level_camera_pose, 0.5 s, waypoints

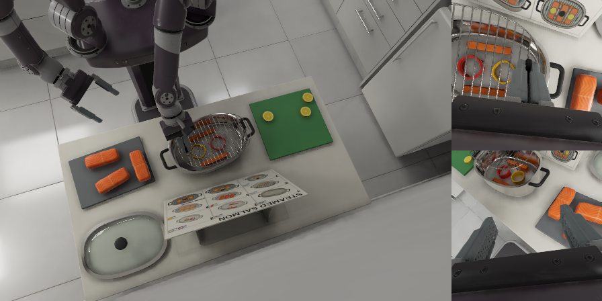R -325 907 445, 74 60 -30, -41 5 -91, 94. L -75 983 335, 22 87 -44, -91 2 -42, 7. Base. Camera 1128, 6 95 32, 100 -6 0
R419727361574560470459505409094 L481746334522587456409502458007 B500500500

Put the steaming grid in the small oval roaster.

L476761335524587457409504458000
